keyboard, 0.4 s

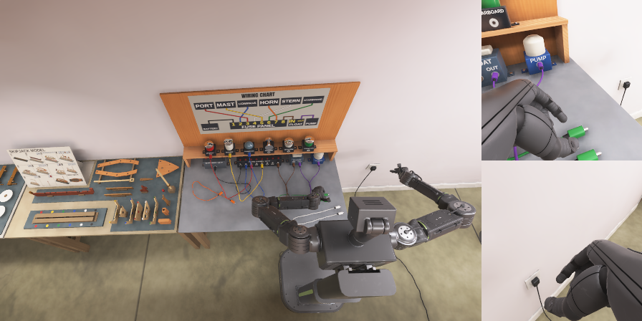R 856 1441 726, -33 81 48, 91 14 39, 12, tips 13 22 105, 13 57 106, 5 36 62, -9 33 56, -18 33 50. L 419 1475 591, 57 82 0, 0 0 -100, 13, tips 12 -21 105, 13 -57 105, 5 -37 62, -8 -34 55, -18 -32 50. Base. Camera 1538, -6 87 50, 100 6 0

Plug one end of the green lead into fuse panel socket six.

L> d11 f29 w14 z3
